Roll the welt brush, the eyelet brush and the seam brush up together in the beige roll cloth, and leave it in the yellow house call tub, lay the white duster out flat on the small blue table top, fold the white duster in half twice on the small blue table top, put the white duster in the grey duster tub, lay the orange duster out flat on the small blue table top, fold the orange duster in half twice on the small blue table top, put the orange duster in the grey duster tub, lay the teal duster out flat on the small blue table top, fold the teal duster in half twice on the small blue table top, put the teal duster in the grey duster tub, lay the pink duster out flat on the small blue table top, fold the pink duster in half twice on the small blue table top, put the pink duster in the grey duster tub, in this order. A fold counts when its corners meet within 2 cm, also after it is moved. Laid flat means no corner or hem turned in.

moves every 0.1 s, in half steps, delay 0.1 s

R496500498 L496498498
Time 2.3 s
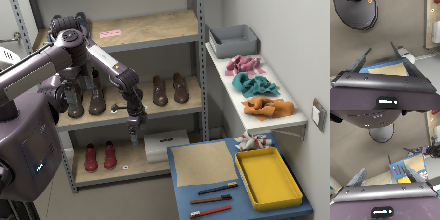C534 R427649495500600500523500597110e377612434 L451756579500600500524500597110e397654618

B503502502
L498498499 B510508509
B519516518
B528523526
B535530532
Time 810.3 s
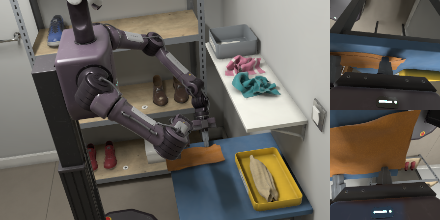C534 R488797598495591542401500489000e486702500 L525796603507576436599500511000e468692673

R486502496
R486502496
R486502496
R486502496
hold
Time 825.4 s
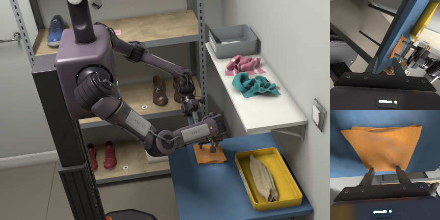C534 R525795601495590543401500488065e476716518 L511791633513549414539418459043e445705682

R498508498 L482508496486512484500
R498504498 L488504497
R496500498500500500497 L495500495498502498503
R496498500500500500496 L496496498
R496498498500500500508
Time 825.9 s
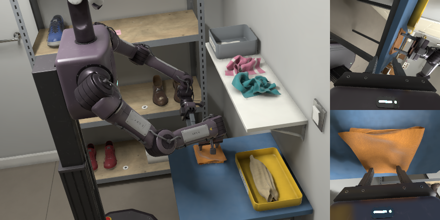C534 R525796601495590543401500488065e476716519 L509793633511542410530412463043e449706679

R498498498
L496498496500500500503
R498498498500500500503
hold
hold
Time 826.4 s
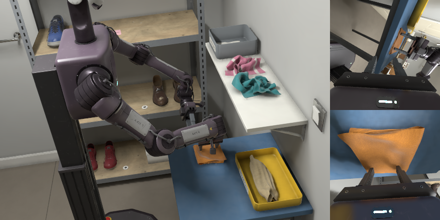C534 R525796601495590543401500488064e477716519 L509793633511542410531412463046e449706679

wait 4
R496496498
R496496496 L496496496
hold
hold
hold
R498500500
R500500500502500500500
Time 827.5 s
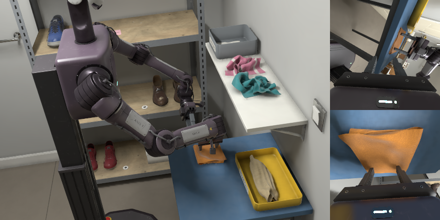C534 R525796600495590543401500488064e476716519 L509793633511542410531412463046e449706679

R500500500
R498502500
hold
R496502500
R496502500
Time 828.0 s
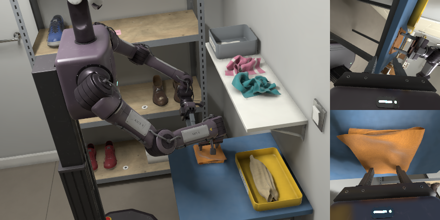C534 R525797601495590544401500488064e476716519 L509793633511542410531412463046e449706679

R492500501
R486500502
R479500506
R473500507
R467498508
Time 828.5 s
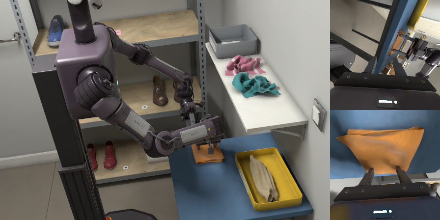C534 R522797602495590544401500488064e475718518 L509793633511542410531412463046e449706679

R463498510
R460496513
R460496513
R460498513
R458500515
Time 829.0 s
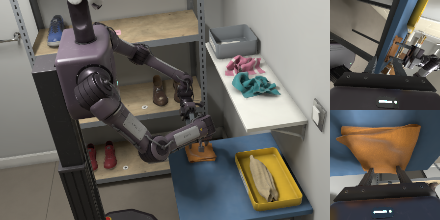C534 R511796606495590544401500488064e470721516 L509793633511542410531412463046e449706679

R458502515
R460502515
R464502514
R466502512
R471500509
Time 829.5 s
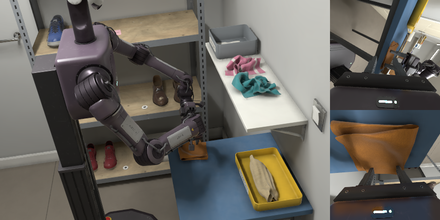C534 R502797611495590544401500488064e465724516 L509793633511542410531412463046e449706679

R477500505
R484498502
hold
R496500500
hold
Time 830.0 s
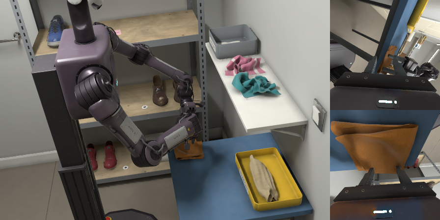C534 R498797612495590544401500488064e464725515 L509793633511542410531412463046e449706679

hold
hold
L497502494497496494500
L496508485493492487500
L494512479490490481500
L497514477488488478500
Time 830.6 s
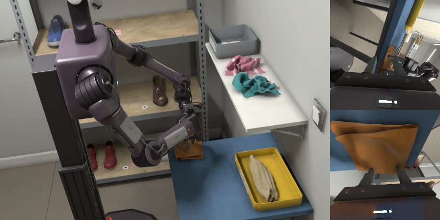C534 R498797612495590544401500488064e464725516 L509795630519537409524408468046e445709678

L497516477489486477500
L494514479489486477503
L494512481490488481500
L496510485492490485500
L497504490495494491500
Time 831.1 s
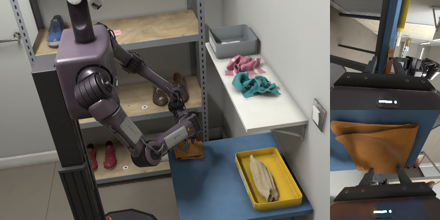C534 R498797612495590544401500488064e464725516 L508799625535522409509402480049e439716674

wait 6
R498500498
hold
R502502496
R505502495
R507502491
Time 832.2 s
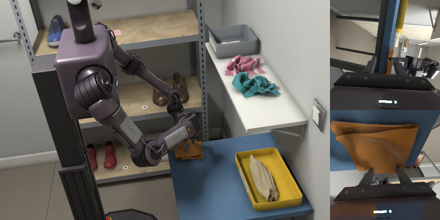C534 R498797612495590544401500488064e464725516 L508799625536521409508402481049e439716673

R511502489
R513504489
R511504489
R509506489
R507506491
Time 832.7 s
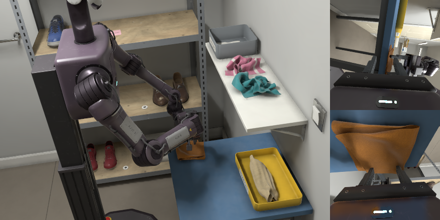C534 R501797610495589544401500488064e465724515 L508799625536521409508402481049e439716673

hold
hold
hold
R501502492498500500497 L500498496500502498497
R501496492496500500500 L503498494500504498494
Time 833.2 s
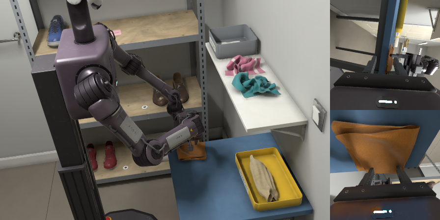C534 R502797610495590544401500488064e465724515 L508799625535521409508402481049e439716673

R501488492496500500496 L507498491500506500500
R501482492496502500490 L508496487500508500491
R503484492496502500500 L508496487500508500500
R507490491496500500486 L506496487500508500497
R519494492496500500500 L508496485502510500500
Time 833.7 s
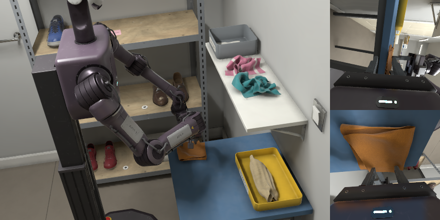C534 R503794608495591540401500489040e466723515 L511799622529520407506402481037e447715669

R533496492496500500486 L512498485502510500497
R543496491496500500500 L512498485500510500500
R547496491496500500490 L512496485500510498497
R539498493496500498500 L508494485500508498500
R529500493496500498495 L504494486
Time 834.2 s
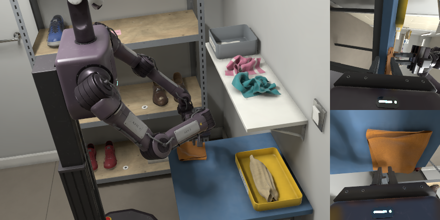C534 R515793606496593537401500489017e473719520 L514799619520521404504402480031e455714662

R523502495496500500500 L502496486500504500500
R521504496496500500496 L500496486500504500495
R521508496 L500496486
R517510496498500500495 L501496488502502500500
R513506495 L499496490
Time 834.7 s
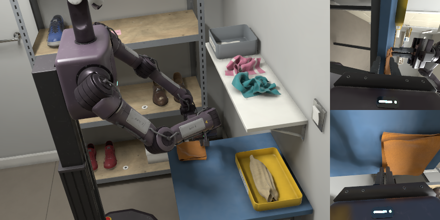C534 R521796606496594534401500488000e476716524 L515798616517521404503402479026e457714660

R506504497498500498500 L499496494500502500500
R502500498 L496496496
R498498498500500500500 L496496496500500500497
R498498498 L496498498500500500497
hold
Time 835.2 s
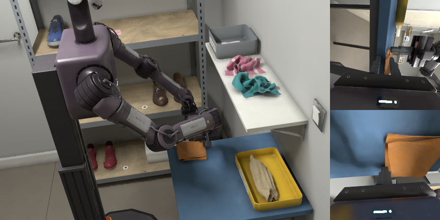C534 R522796605496594533401500488000e477716525 L515799616517521404503402479025e458714659

hold
hold
hold
R498500500 L494492497500498500493
R498502500502500500500 L494490497500498500477
R496502500 L494494497
